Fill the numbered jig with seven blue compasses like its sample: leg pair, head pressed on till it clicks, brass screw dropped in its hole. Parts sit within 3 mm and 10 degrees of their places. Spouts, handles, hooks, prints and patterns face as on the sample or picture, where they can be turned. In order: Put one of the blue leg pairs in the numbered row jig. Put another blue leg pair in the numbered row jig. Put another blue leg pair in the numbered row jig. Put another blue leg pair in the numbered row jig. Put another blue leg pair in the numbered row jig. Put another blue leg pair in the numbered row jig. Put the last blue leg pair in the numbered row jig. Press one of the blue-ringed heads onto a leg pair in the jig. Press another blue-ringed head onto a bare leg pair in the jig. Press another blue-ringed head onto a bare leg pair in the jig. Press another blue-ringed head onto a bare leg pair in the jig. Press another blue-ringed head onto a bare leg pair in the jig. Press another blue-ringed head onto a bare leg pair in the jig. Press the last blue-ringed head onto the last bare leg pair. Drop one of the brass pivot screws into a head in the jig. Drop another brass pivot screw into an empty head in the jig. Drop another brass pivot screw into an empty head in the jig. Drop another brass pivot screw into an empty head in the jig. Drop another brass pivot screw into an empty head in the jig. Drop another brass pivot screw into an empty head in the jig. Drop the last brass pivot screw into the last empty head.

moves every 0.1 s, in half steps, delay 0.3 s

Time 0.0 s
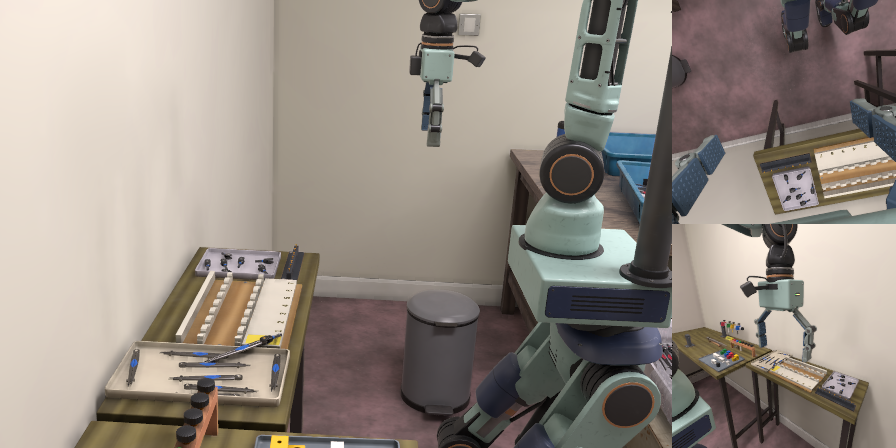C519 R551578633500600500497500400138e614486576

hold
B505498500
B516493500
B530486500
B541481500
B547479499
B544480499
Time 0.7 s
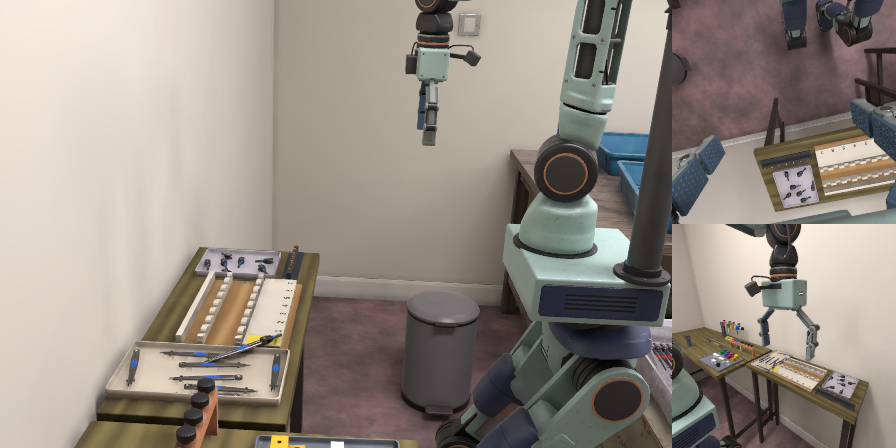C519 R545578636500600500497500400138e608486579

B537484500
B524490500
B509496500
hold
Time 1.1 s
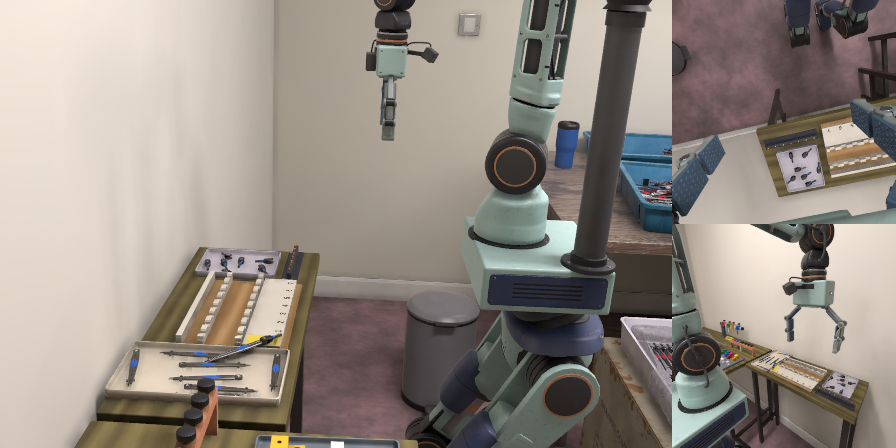C519 R526578646501600499497499400138e588486588

hold
hold
hold
hold
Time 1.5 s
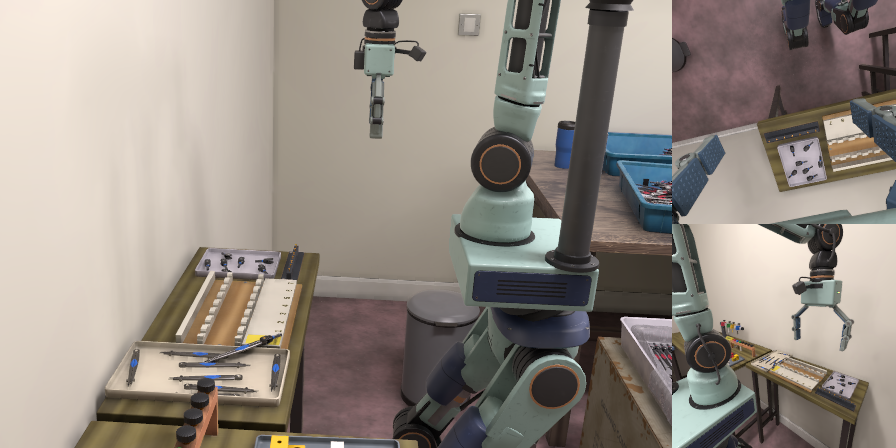C519 R524578647500600500497500400138e586486589

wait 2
Re490500490
hold
Re486498488
hold
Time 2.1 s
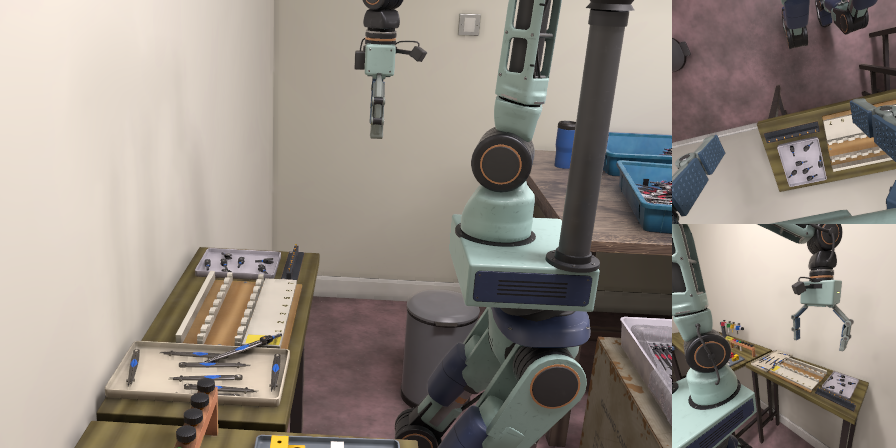C519 R524578647500600500497500400138e586486588

Re487500489
hold
Re487500489
hold
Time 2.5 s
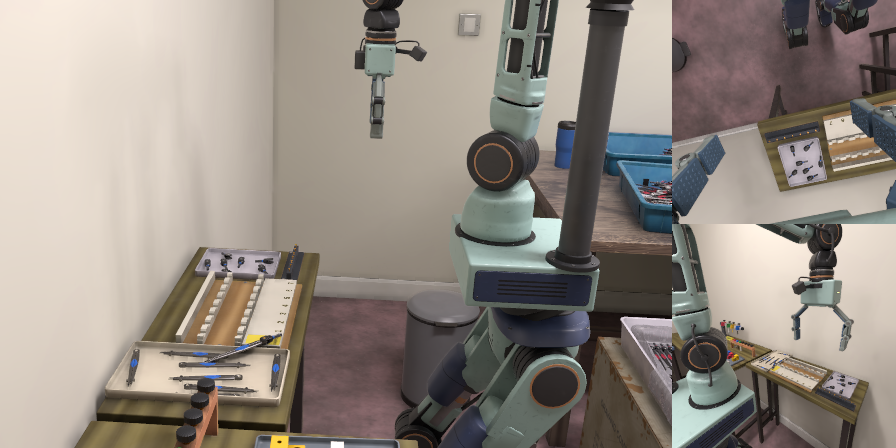C519 R524578647500600500497500400138e583486586

Re487500489
hold
Re487500489
hold
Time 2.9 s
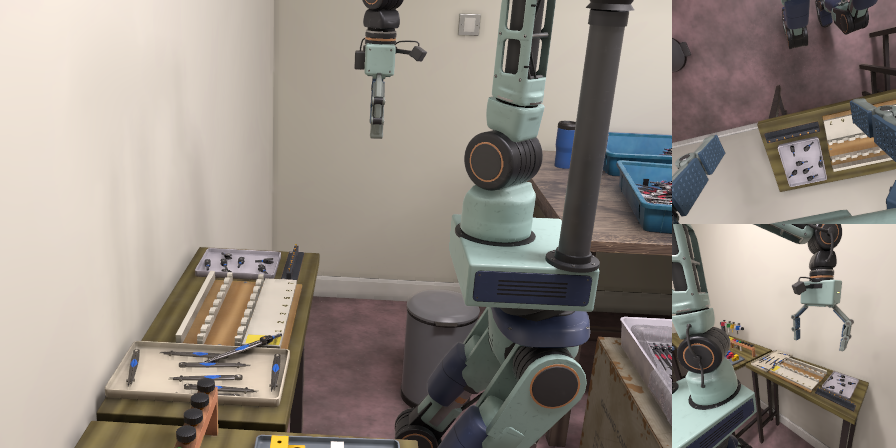C519 R524578647500600500497500400138e581486584

Re487502489
hold
Re486500488
R500500500
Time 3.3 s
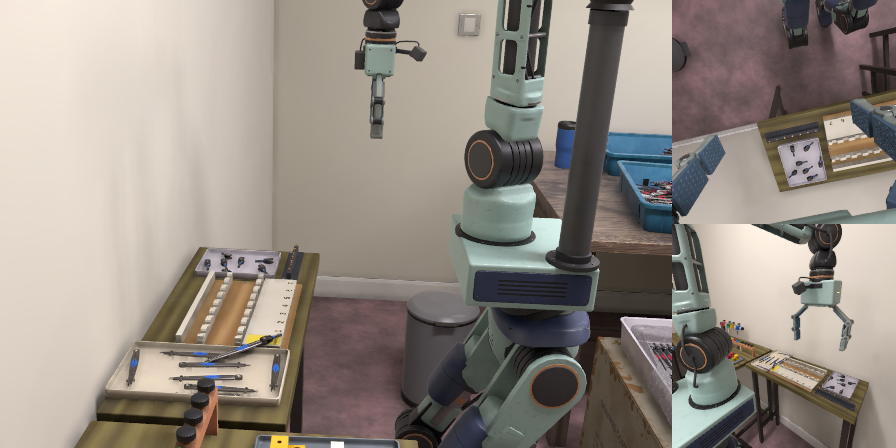C519 R524578647500600499497499400138e579486582

Re484502487
Re481504484
R500500500500500500460e482502486
R491506484500500500460e488502484
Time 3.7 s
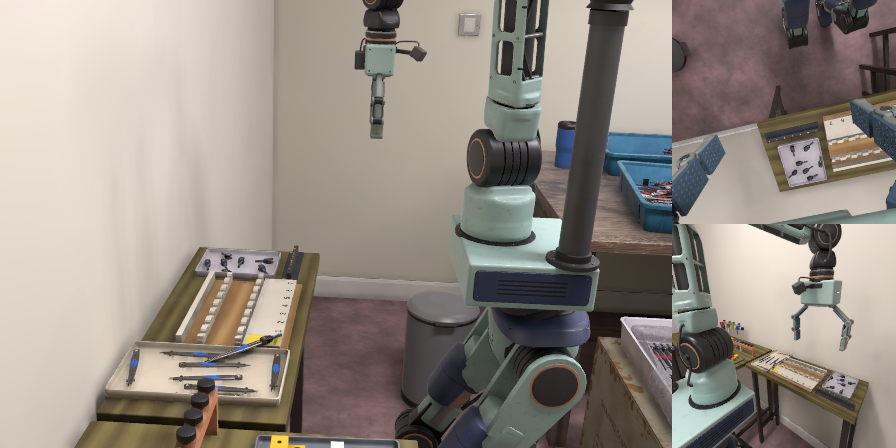C519 R524578647500600499497499400138e576486579

R480514465500500500460e495502479
R463524438500498500460e499504474
R451534414500496500460
R445540402500496500460
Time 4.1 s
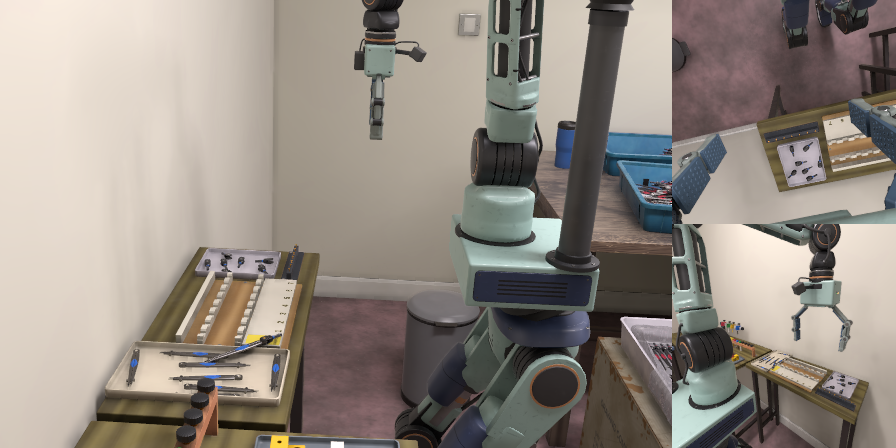C519 R523579645500600499497499400125e573487576

R444538400500496500460
R441540400498498501460
R440540398498498501460
R441540400500496503500
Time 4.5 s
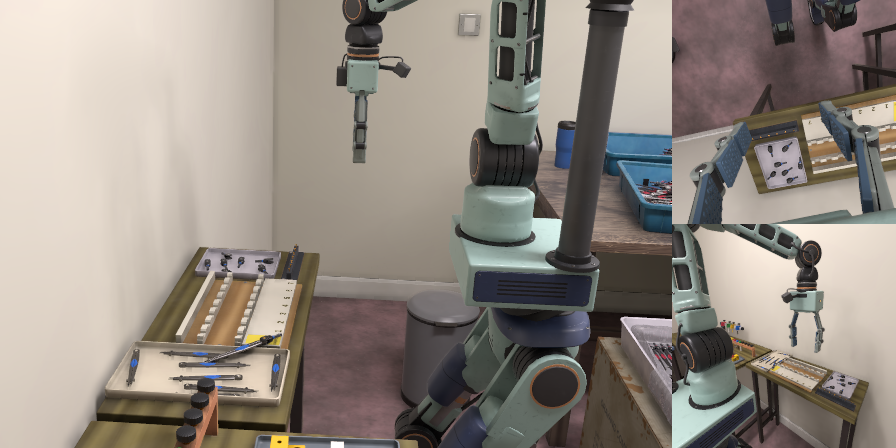C519 R512587626501600500499500400069e574488571

R441540400498496501500
R448536409498496501500
R451530420
R454526425495498503500e443520641
